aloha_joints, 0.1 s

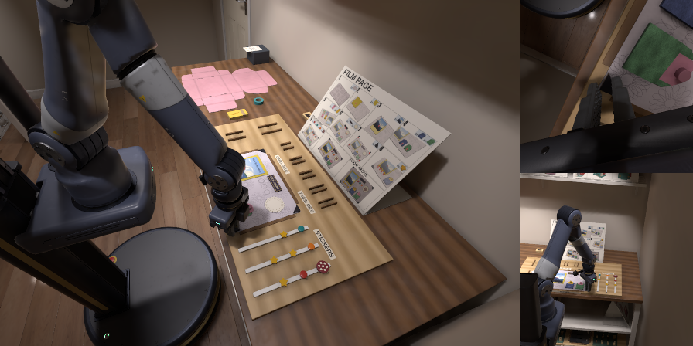R joints 35 40 107 0 32 10, 364 -210 32, 1 0 -100, 71 71 0, 16. Torso joints 503. Base. Camera 307 -550 594, 25 65 -72, 94 -35 1
[0.608, 0.703, 1.870, 0.007, 0.563, 0.172, 0.14, 0.503, 0.000, 0.000, 0.000]

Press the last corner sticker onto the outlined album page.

[0.609, 0.708, 1.872, 0.007, 0.558, 0.166, 0.11, 0.502, 0.000, 0.000, 0.000]
